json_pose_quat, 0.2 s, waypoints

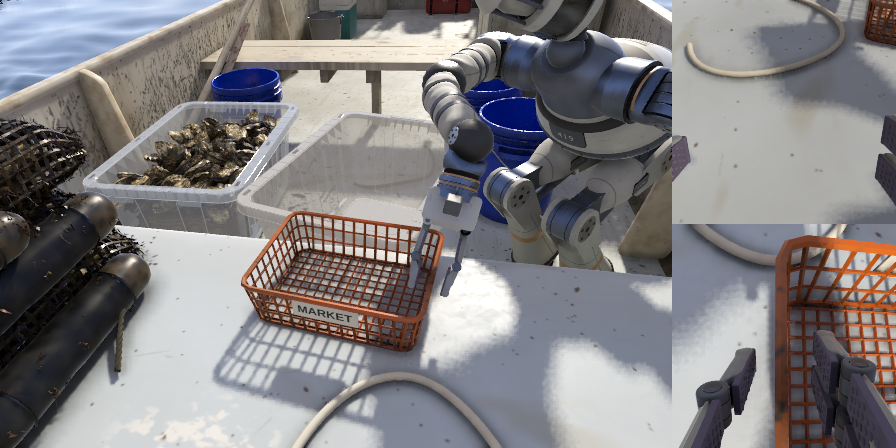R 665 170 482, 52 25 -82, 62 -77 16, 40. L 554 550 572, 67 -42 -61, -54 -84 -1, 120. Camera 1067 588 996, -40 -72 -57, -85 53 -6
{"right": {"position": [0.665, 0.170, 0.482], "rotation": [0.025, -0.893, -0.336, -0.299], "gripper": 0.040}, "left": {"position": [0.554, 0.550, 0.572], "rotation": [0.122, 0.862, -0.254, 0.422], "gripper": 0.120}}

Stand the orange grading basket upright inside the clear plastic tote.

{"right": {"position": [0.669, 0.174, 0.465], "rotation": [0.025, -0.892, -0.336, -0.301], "gripper": 0.039}}
